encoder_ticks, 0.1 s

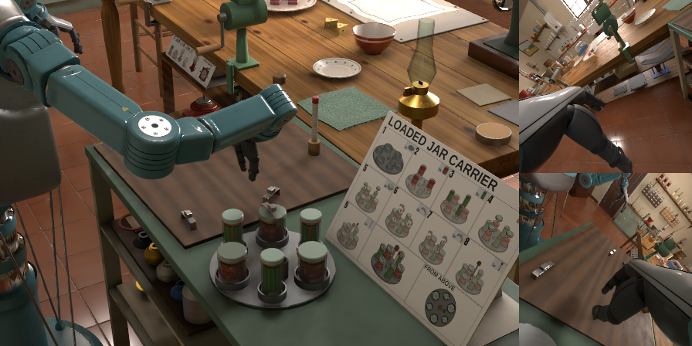R joints 17 74 -11 88 109 -77 -75, 406 -446 121, 0 -1 -100, 31 95 -1, 16, tips 15 26 124, 15 69 125, 7 45 70. L joints 15 15 11 132 11 -105 11, 435 333 137, 0 0 -100, -97 -23 0, 96, tips 15 12 123, 21 -106 124, 4 -106 125. Torso joints 298. Base. Camera -605 -1576 1036, 58 63 -52, 73 -68 -1
2244,2888,1919,3053,3291,1171,1193,16,15,26,124,15,69,125,7,45,70,2220,2220,2177,3553,2174,856,2169,96,15,12,123,21,-106,124,4,-106,125,298,0,0,2048

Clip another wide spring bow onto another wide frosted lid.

2297,2833,1870,3135,3215,1212,1322,16,15,26,124,15,68,125,6,45,71,2220,2220,2178,3553,2174,857,2169,96,15,12,123,21,-106,124,4,-106,125,298,0,0,2048
